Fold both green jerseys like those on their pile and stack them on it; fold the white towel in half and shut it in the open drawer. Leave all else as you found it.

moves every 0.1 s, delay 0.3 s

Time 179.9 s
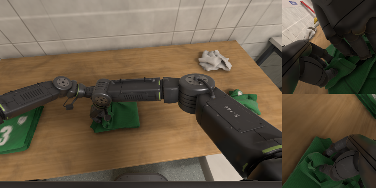C555 R462646319530595504405530493002t516534603i524548606m503549605r489544603l477544592e543582310 L459646343530595505407531479000t517463602i523450606m503450605r489456603l476455592e392580279 E500555

R504502499499500510500 L503501499498500510500
R503502499499500510500 L502501499498500510500
R502501499499500509500 L502500500499500509500t499479489i494517493
R502501499499500507500t499521490i492485494m500492497r501499499l499501500 L502500499499500507500t498484493i494514495m500507498
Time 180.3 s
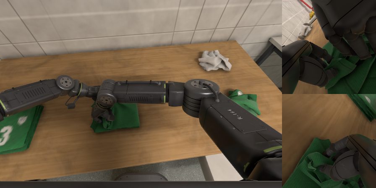C555 R463647319520598503402520492002t516534603i524549606m503549605r489544603l477544592e549588309 L459647342521598503405521478000t517463602i523450606m503450605r489456603l476455592e393577282 E500555

R502501499499500505500t497507497i493493497m500497498r501504499l500505500 L501500499500500506500t498486494i495513495m500506498e503493508
R501501499500500504500t497496501i494500499m500501500r501506500l499507500 L501500499500500505500t498491496i497511496m500504498r500499500l500498500
R500500499500500504500t498494501r500506500 L500500499500500504500t498501500i498505498m501501499r500496500l500495500
R499500499500500504500t499492501i499503499m501504500r500508500l500507500 L500500499499501504500t497510502i498499499m501497500r500491500l500493500
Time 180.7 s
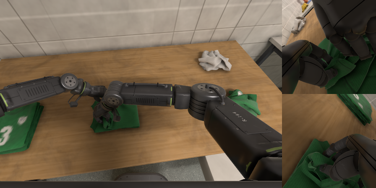C555 R463647319511599502401511492002t516534603i523549606m503549605r489544603l477544592e553590308 L459647342512599501403512478000t516463602i521449606m503451605r489456602l476455592e393575284 E500555

R499500499499500504500i500502500m501502500r500503499l500504500 L499500499i498500499m501498500r500494500
R499500499499500504500t499492501i500506500m500505500r500505500l500506500 L499500499499500503500t498513502i499494500m500494500r500493500l500492500
R499500499t500497500i500502500m500502500r500502500l500503500 L498500499500500503500t499506501i500496500m500498500r500497500l500496500
R498500498500500503500t500496500i500505500m500505500r500505500l500506500 L498500498500500503500t500507500i500491500m500494500r500493500l500493500
